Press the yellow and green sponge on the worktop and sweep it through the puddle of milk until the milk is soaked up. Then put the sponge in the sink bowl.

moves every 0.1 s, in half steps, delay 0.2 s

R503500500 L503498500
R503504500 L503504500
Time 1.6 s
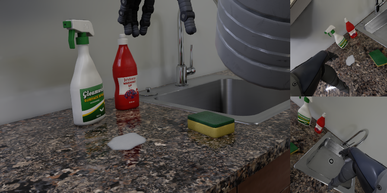C513 R583493460500600500432500574096t515488623i521606624m504606625r487607622l472604602e596485381 L505500386500600500568500426096t515512623i521394624m504394625r487393622l472396602e522495303

R503518500e499518501 L504518501e500520500
R504534501e499536501 L503534500e499536501
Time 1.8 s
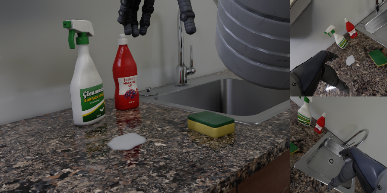C513 R583493460500600500432500574096t515488623i521606624m504606625r487607622l472604602e596485381 L505500386500600500568500426096t515512623i521394624m504394625r487393622l472396602e522495303

R504546501e500548503 L503544500e500546503
R503548500e500548500 L503546500e503548500
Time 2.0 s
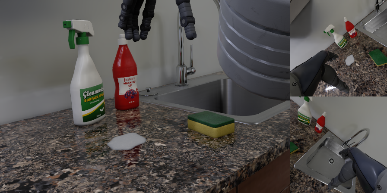C513 R583497460500600500432500574096t515488623i521606624m504606625r487607622l472604602e596487381 L505503386500600500568500426096t515512623i521394624m504394625r487393622l472396602e522497303

R504546498e501544499 L506544500e503546500
R504536498e500536500 L504534498e500536500
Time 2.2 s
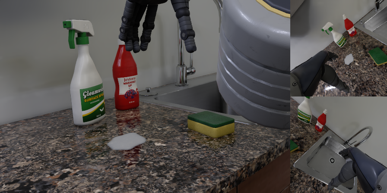C513 R583501460500600500432500574096t515488623i521606624m504606625r487607622l472604602e596492381 L505507386500600500568500426096t515512623i521394624m504394625r487393622l472396602e522502303

R503518500e499524504 L503518500e496522504
L503504500
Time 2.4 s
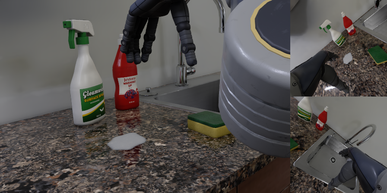C513 R583506460500600500432500574096t515488623i521606624m504606625r487607622l472604602e597497380 L505513386500600500568500426096t515512623i521394624m504394625r487393622l472396602e522507303

hold
hold
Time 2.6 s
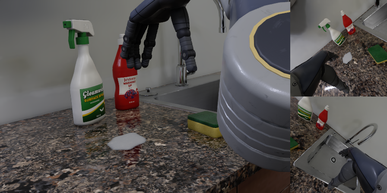C513 R583508460500600500432500574096t515488623i521606624m504606625r487607622l472604602e596500381 L505515386500600500568500426096t515512623i521394624m504394625r487393622l472396602e522510303

hold
R509500502 L504500501500498500500
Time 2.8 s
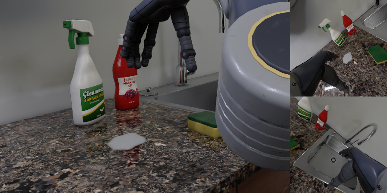C513 R583508460500600500432500574096t515488623i521606624m504606625r487607622l472604602e596500381 L505515386500600500568500426096t515512623i521394624m504394625r487393622l472396602e522510303

R527500521 L513508512504484501500
R548500540 L524518524506470503500
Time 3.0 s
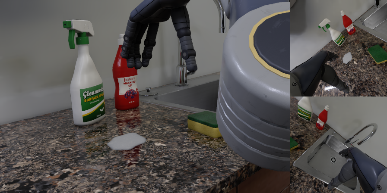C513 R583508460500600500432500574096t515488623i521606624m504606625r487607622l472604602e596500381 L505515386500600500568500426096t515512623i521394624m504394625r487393622l472396602e522510303

R556500548 L530522530506466503500
R557500551 L531520531507466501500
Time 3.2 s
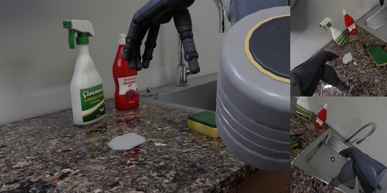C513 R586508463501600500432500574096t515488623i521606624m504606625r487607622l472604602e596500383 L506516387500600502573501432096t515512623i521394624m504394625r487393622l472396602e522510304

R558498549e500478554 L530520530507464501500
R555498547 L528522525507464501500e495496541
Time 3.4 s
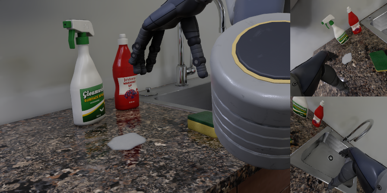C513 R591508467500600500432500574096t515488623i521606624m504606625r487607622l472604602e596499389 L509518390499600504580503440096t515512623i521394624m504394625r487393622l472396602e521511308

R555498547 L530520527507464501500e491480537
R556500548 L528520528507464501500e489464539
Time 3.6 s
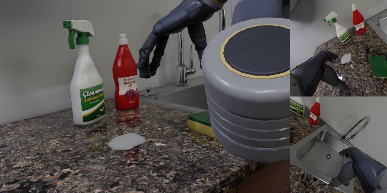C513 R598508474500600500432500574096t515488623i521606624m504606625r487607622l472604602e596496395 L512521394498600507589505455096t515512623i521394624m504394625r487393622l472396602e521512312

R556500548 L530520530507464501500e491452543
R553500545 L528520528507464501500e494452548
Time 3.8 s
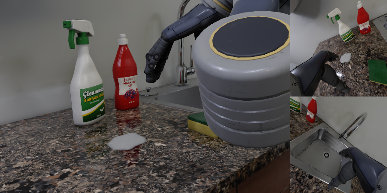C513 R604508479500600500432500574096t515488623i521606624m504606625r487607622l472604602e596495401 L515524397496599509594507467096t515512623i521394624m504394625r487393622l472396602e520510316

R534500528 L528520528507464501500e497454554
L530522527507464501500e502458558
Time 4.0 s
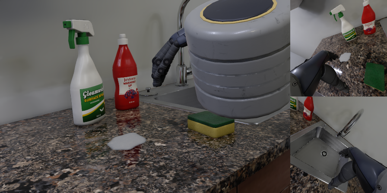C513 R610508484500600500432500574096t515488623i521606624m504606625r487607622l472604602e598493408 L518526401494599511598508481096t515512623i521394624m504394625r487393622l472396602e519505321

L528522525507464501500e508462563
L527520527507464501500e511466563
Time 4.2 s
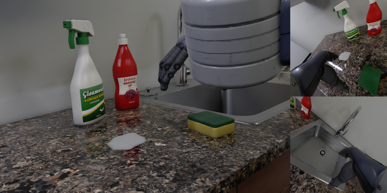C513 R613509487500600500432500574096t515488623i521606624m504606625r487607622l472604602e599492412 L521529404492599513600508495096t515512623i521394624m504394625r487393622l472396602e519500326

L528522528507464501500e515464567
L530522530507464501500e521468567
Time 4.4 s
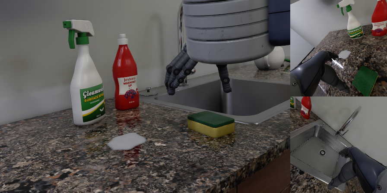C513 R612508487500600500432500574096t515488623i521606624m504606625r487607622l472604602e599492412 L523531407490599514599509505096t515512623i521394624m504394625r487393622l472396602e519496333

R503498500 L528520528507464501500e523474564
L528520528507466501500e528472562
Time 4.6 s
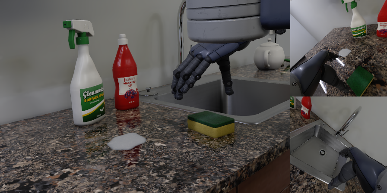C513 R612509487500600500432500574096t515488623i521606624m504606625r487607622l472604602e599492412 L527534411487598515597509523096t515512623i521394624m504394625r487393622l472396602e521492340

L528520528507466501500e530472559
L525518526507466501500e531480555
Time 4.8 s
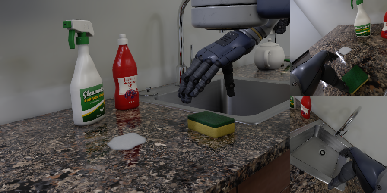C513 R612508487500600500432500574096t515488623i521606624m504606625r487607622l472604602e599492412 L530536414485597516593509536096t515512623i521394624m504394625r487393622l472396602e524489347

L516510515506478500500e522490536
hold
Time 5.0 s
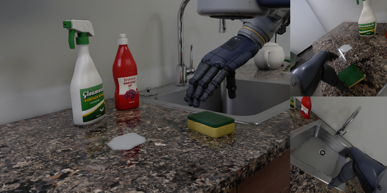C513 R613508487500600500432500574096t515488623i521606624m504606625r487607622l472604602e599492412 L532539417482597517587508548096t515512623i521394624m504394625r487393622l472396602e527486354

hold
hold
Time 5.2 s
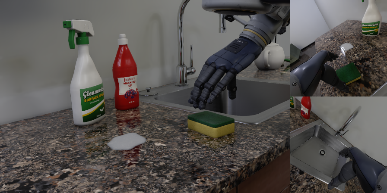C513 R613509487500600500432500574096t515488623i521606624m504606625r487607622l472604602e599492412 L534540419481597517584507554096t515512623i521394624m504394625r487393622l472396602e530485358

hold
hold
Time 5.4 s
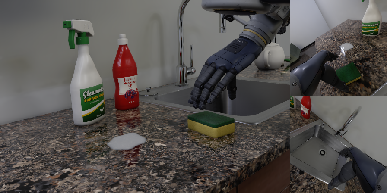C513 R612508487500600500432500574096t515488623i521606624m504606625r487607622l472604602e599492412 L534540418481597517584507554096t515512623i521394624m504394625r487393622l472396602e530485358

R504498498 L504498498
hold
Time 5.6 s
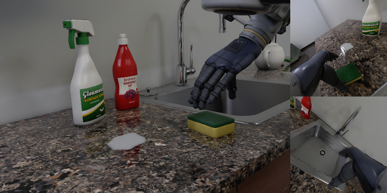C513 R612508487500600500432500574096t515488623i521606624m504606625r487607622l472604602e599492412 L534540418481597517584507554096t515512623i521394624m504394625r487393622l472396602e530485358

R503498497
hold
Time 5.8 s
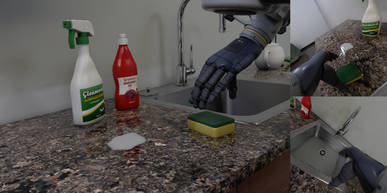C513 R613508487500600500432500574096t515488623i521606624m504606625r487607622l472604602e599492412 L534540419481597517584507554096t515512623i521394624m504394625r487393622l472396602e530485358

hold
L495532512t500496501i500504501m500504500r500504500l500503502e508500512
